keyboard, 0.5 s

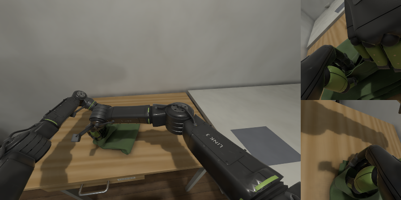R -273 501 312, 9 99 -5, -88 10 47, 12, tips 15 34 124, 21 61 125, 4 61 125, -13 61 122, -27 62 109. L -246 509 431, 21 98 -2, -98 21 8, 12, tips 15 -34 124, 21 -61 125, 4 -61 125, -13 -61 122, -28 -61 109. Base. Head -6 38. Camera 1326, 0 61 79, 100 0 0

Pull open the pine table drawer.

R> a5 w3 z21 thumb 0 -5 0 index 0 6 0 middle 0 5 0 ring 0 5 0 little 0 7 0 L> a6 w1 z17 thumb 1 3 0 index 0 -6 0 middle 0 -6 0 ring 0 -6 0 little 0 -7 0
